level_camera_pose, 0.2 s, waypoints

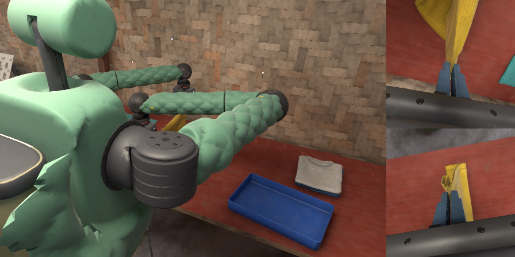R -208 677 1034, 1 100 -1, -92 1 38, 4. L -49 678 1434, 0 100 0, -93 0 38, 4. Base. Camera 1644, 0 49 87, 100 0 0
R448669509501600499408501538004 L488670608500600500407500538004 B500500500

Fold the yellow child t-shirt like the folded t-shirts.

R440665512500600500408500539006 L480665612500600500408500538000
